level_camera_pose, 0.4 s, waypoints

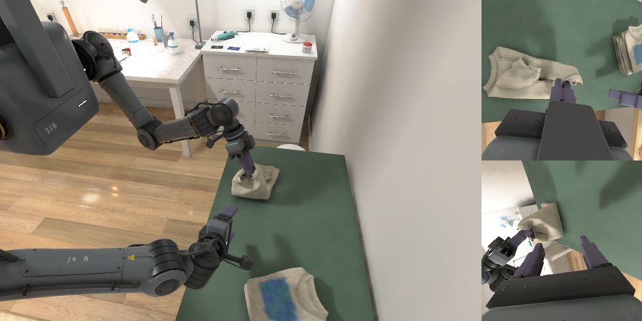R -36 609 393, 27 51 82, -16 86 -49, 70. L 26 577 565, 37 87 -32, -31 -21 -93, 5. Base. Camera 715, -1 69 73, 100 1 0
R491652348527551582484586451070 L507644391537587468469479407005 B500500500

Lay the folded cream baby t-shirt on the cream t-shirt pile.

R493653353527550582485587453074 L508644395537585463470474408002
